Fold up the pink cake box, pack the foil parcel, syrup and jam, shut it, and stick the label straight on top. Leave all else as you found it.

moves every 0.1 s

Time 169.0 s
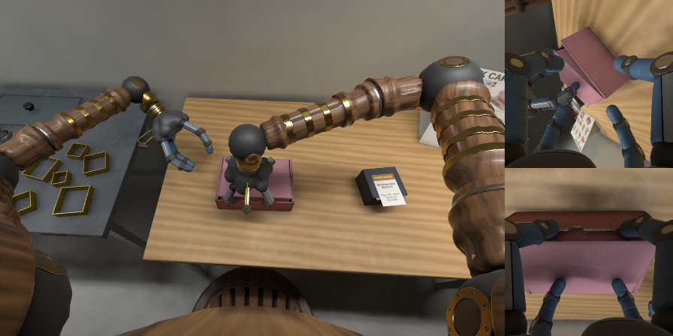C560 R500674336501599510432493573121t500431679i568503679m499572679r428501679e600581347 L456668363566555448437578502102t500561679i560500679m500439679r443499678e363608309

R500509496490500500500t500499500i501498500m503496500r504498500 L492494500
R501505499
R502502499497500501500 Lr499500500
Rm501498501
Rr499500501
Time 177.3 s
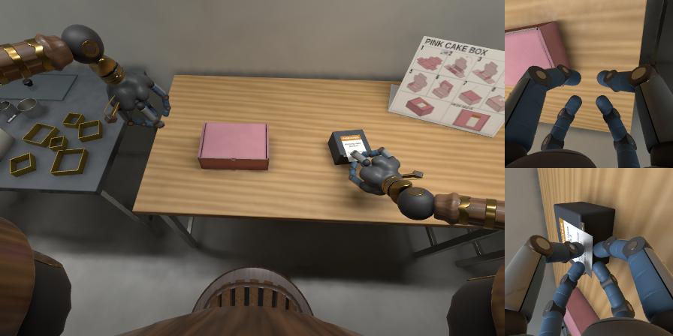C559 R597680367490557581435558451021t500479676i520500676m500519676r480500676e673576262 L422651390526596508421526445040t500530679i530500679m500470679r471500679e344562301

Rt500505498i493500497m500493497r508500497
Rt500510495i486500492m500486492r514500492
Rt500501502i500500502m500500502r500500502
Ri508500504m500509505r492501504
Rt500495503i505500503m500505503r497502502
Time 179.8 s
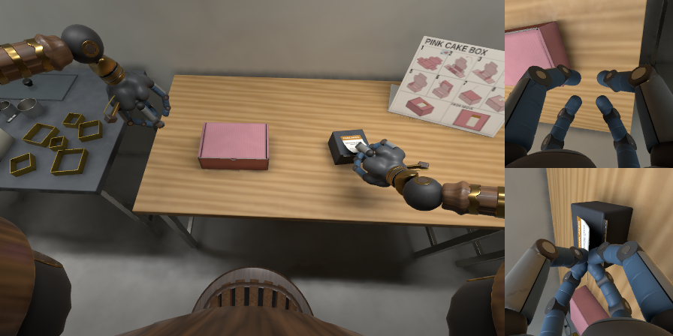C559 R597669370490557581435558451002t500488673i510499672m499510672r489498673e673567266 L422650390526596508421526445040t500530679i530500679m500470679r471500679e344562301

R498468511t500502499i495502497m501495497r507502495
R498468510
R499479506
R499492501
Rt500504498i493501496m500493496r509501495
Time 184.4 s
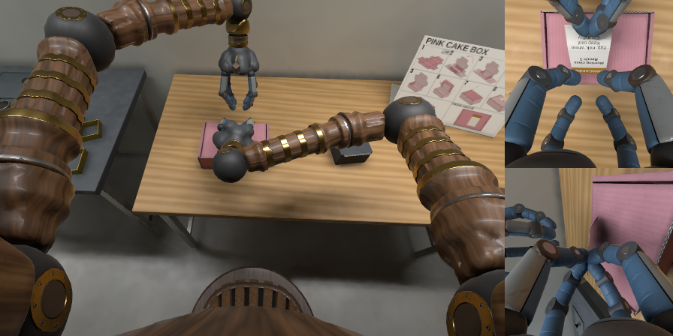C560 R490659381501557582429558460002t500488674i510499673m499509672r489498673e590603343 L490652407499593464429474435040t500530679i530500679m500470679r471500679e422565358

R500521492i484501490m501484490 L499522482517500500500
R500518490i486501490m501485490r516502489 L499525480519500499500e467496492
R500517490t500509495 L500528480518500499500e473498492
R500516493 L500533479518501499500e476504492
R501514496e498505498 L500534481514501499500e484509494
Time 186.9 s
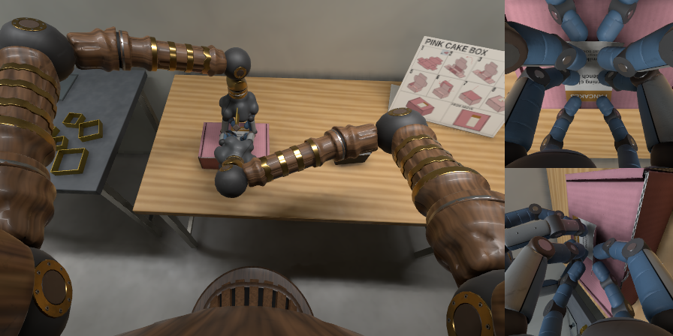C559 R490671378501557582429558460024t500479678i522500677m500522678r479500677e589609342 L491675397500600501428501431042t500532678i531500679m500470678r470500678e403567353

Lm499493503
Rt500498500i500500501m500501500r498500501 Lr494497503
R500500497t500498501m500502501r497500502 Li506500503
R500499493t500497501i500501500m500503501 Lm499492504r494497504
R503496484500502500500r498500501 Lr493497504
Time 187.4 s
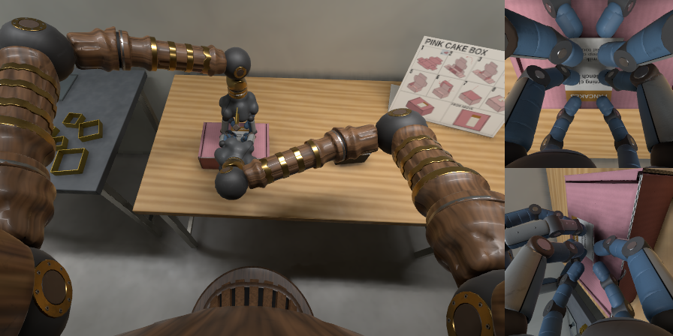C559 R490670376501557582429558460028t500476678i524499679m500523678r476500679e589610341 L491674397500600501428501431043t500532679i531500679m500470678r470500678e403567353

R511493472500505500500 Lt500506503
R520492469500508500500 L500507498m498492504
R529493480500511500500 L500503498r492497503
R533496489500514499500e506501498 L500498498m499492503r492497503
R529498493500513499500e495473516 L500496497t500503501i504501501
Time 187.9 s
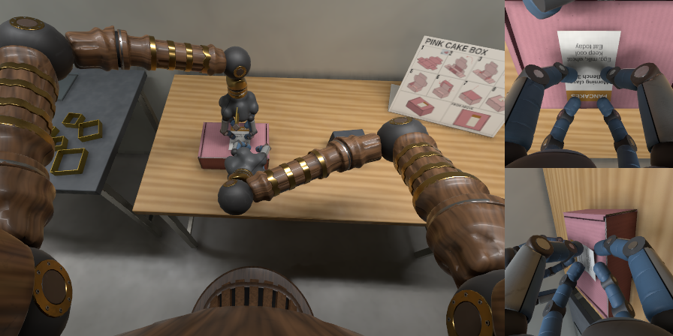C560 R504668364515558580423558474029t500475679i525500679m500524679r476500679e590614338 L490674396500600501428501431053t500537682i536500681m499465681r464498681e403567353

R521497495500509500500e482445530 L499497494t500498499i499501499
R516496496500507499500e479444528 L499498492t500495498i496500498m501499500r499501500
R514496497500507499500e484461517 L499499491t500495498m501504498r504502498
R514498496499507500500e490473510 L500500491m501506497r505502497
R515498496499507500500e493477508 L501500492i498500499r505502498
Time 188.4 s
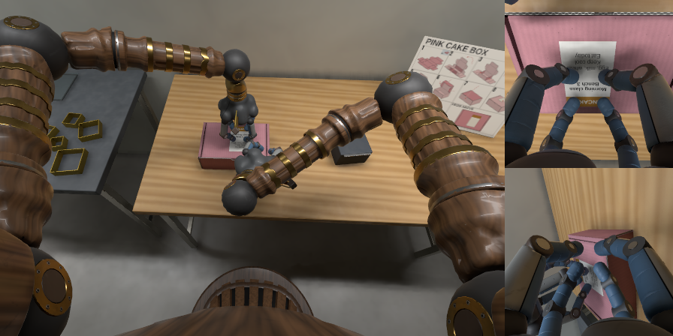C560 R513666362525557578420558484029t500475679i525500679m500524679r476500679e583591349 L490673392500600500428500431047t500532679i533500679m500466679r466499679e401566352

R515498497499506499500e493480506 L501500493
R520498496500509499500e494475508 L501502493t500501500i501500500m500499500r499501500
R534497492500514500500e494467508 L500508496m500499500
R538495491500515500500e498468506 L500507498
R523497495499510500500e501483502 L500499497i501500500
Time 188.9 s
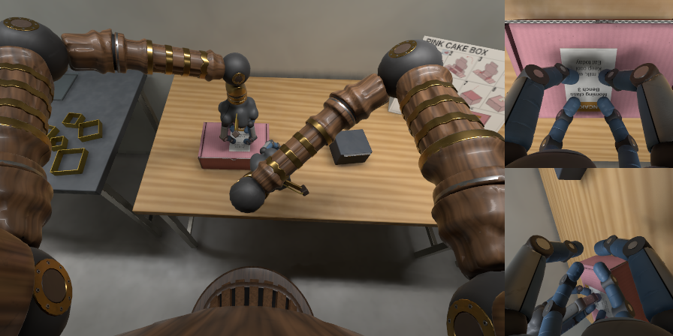C560 R528665359540557572418558500029t500475679i525500679m500524679r475500679e579576353 L490674391500600501428501431046t500533679i533500679m500467678r467500678e401567352

L500495493t500501500
R501500500 L500496484r499500500e497496499
L500501481t500503500i502500500m500498500r498500500
L500507488
L500506495
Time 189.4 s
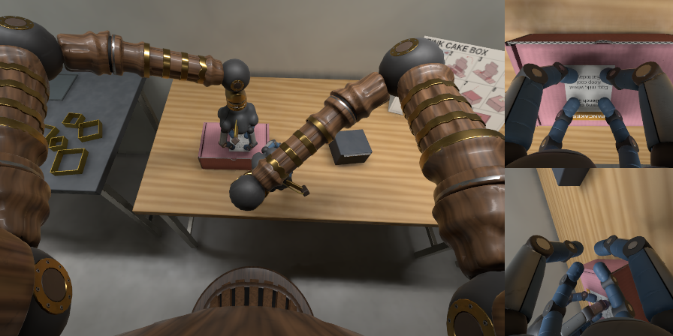C560 R528665359541558571418558501029t500475679i525500679m500524679r475500679e580576353 L490675385500600501428501431050t500536679i535500679m500466678r466500678e399566351

L500495498
L497484501m500499501
L490472507e493483498
L484467511
L482466512
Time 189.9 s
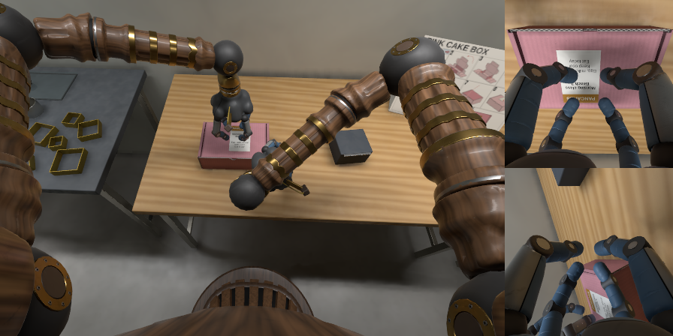C560 R528664359541558570418558501029t500475679i525500679m500524679r475500679e579575353 L485662388500600500428500431052t500536679i535500679m500464679r464500679e395558349

L482467513
L482467513e490482494
L486472511
L492485505
hold
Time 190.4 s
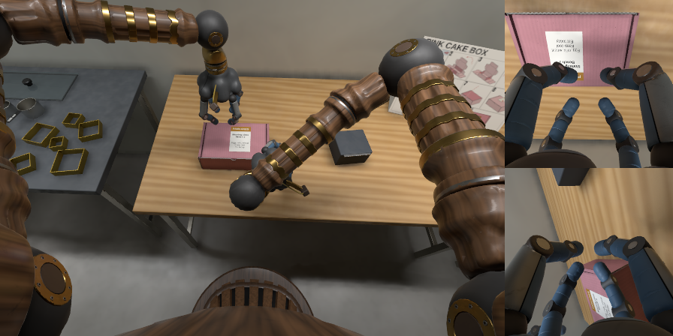C560 R528665359541558571418558501029t500475679i525500679m500524679r475500679e580576353 L478650393500600500428500431052t500536679i535500679m500464679r464500679e389551346

hold
hold
hold
R501499498 L502499499
R502500498
L502499499
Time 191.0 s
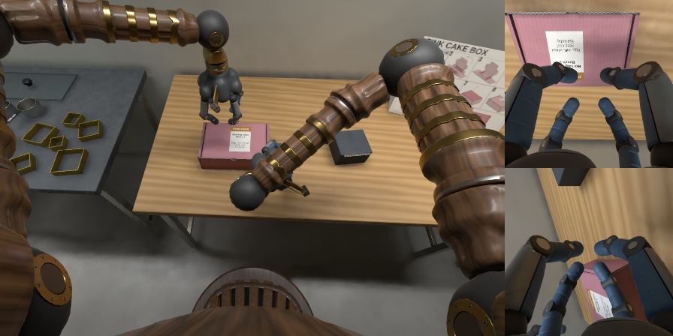C560 R529665359541558571418558501029t500475679i525500679m500524679r475500679e580576353 L478650393500600500428500431052t500536679i535500679m500464679r464500679e389551346

hold
hold
hold
R518494497t500495500i505500500m500505500r495500500e502475502
R537488495t500497500i503500500m500504500r497500500e505449503
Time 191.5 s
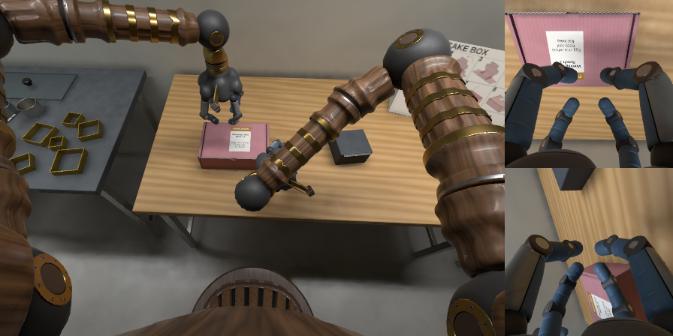C560 R532664359541557571418558501031t500474678i526500678m500525678r475500679e580571353 L478650393500600500428500431052t500536679i535500679m500464679r464500679e390551346

R545485494t500492500i508500500m500508500r492500500e518453499 Le502501501
R546485493t500497500i503500500m500503500r497500500e532469493
R545486493t500493500i508500500m500507500r492500500e537476490
R541487494t500490500i511500500m500511500r489500500e535475490
R526492496t500490500r489500500
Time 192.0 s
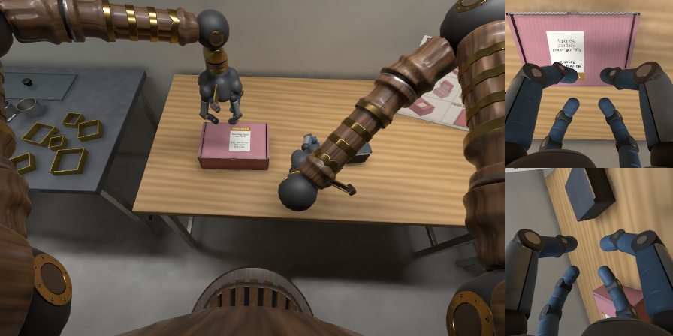C560 R557657356541558571418557500056t500461679i538500678m500537678r463500679e595553350 L478650393500600500428500431052t500536679i535500679m500464679r464500679e389551346

hold
hold
hold
hold
hold
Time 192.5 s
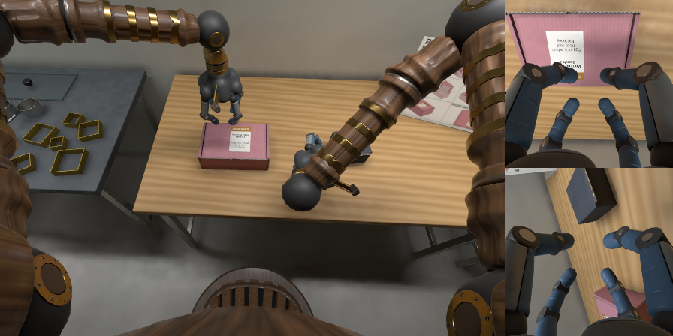C560 R557657356541558571418558501064t500458679i542500678m500542678r458500679e597552350 L478651393500600500428500431052t500536679i535500679m500464679r464500679e390551346

hold
hold
hold
hold
hold
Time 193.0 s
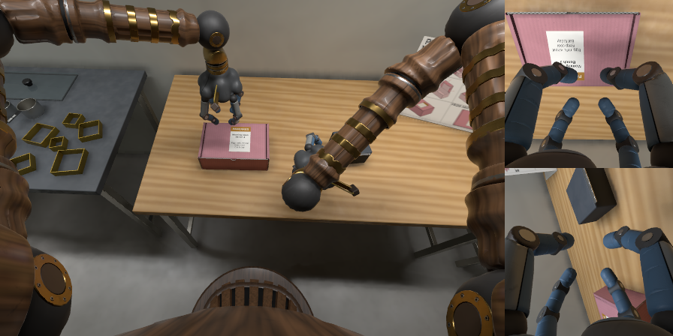C560 R557657356541558571418558501064t500458679i542500678m500542678r458500679e597552350 L478650393500600500428500431052t500536679i535500679m500464679r464500679e389551346

hold
hold
hold
hold
hold
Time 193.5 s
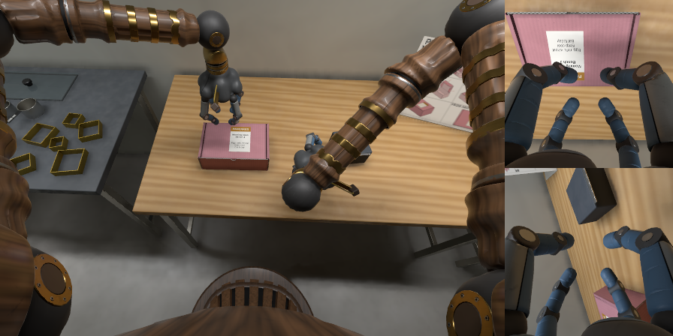C560 R557657356541558571418558501064t500458679i542500678m500542678r458500679e597552350 L478650393500600500428500431052t500536679i535500679m500464679r464500679e389551346

done
